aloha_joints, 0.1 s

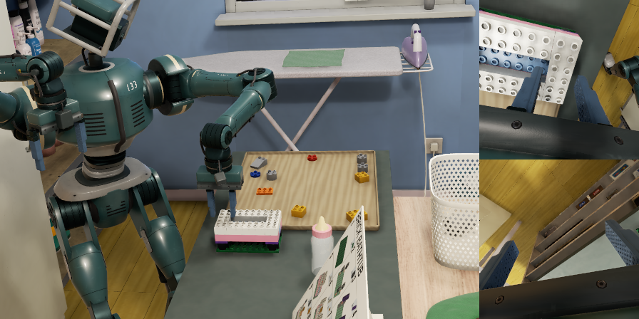R joints -31 139 51 93 130 -94 18, 433 -250 326, 1 0 -100, -35 94 -1, 110. L joints 97 27 -100 86 -83 84 17, 508 111 92, -1 0 -100, -65 -76 1, 41. Torso joints 368. Base. Camera 1961 -648 945, -80 45 -40, 52 85 -7
[1.694, 0.474, -1.748, 1.499, -1.445, 1.460, 0.304, 0.37, -0.548, 2.423, 0.883, 1.627, 2.269, -1.634, 0.311, 1.00, 0.368, 0.000, 0.000, 0.000]

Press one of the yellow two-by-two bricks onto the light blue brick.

[1.746, 0.564, -1.748, 1.549, -1.413, 1.494, 0.192, 0.46, -0.549, 2.423, 0.883, 1.627, 2.269, -1.634, 0.311, 1.00, 0.367, 0.000, 0.000, 0.000]
